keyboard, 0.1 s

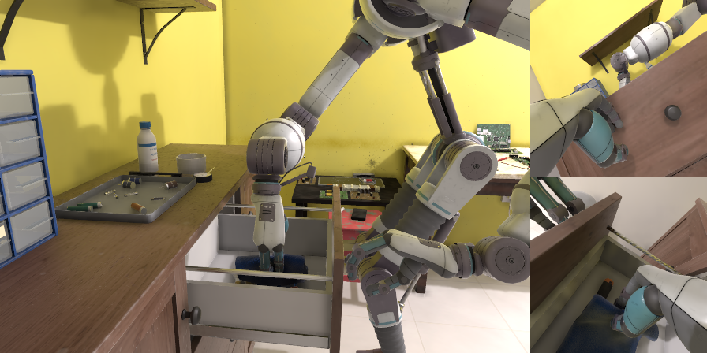R 22 434 829, 7 94 33, -17 34 -93, 4, tips 20 39 154, 30 63 155, 6 65 155. L 199 409 721, -70 70 11, 69 71 -12, 35, tips 21 -30 153, 30 -86 155, 6 -86 154. Camera 520, 0 26 97, 100 1 0

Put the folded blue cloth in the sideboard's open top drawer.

R> r16 w3 k3 j1 x4
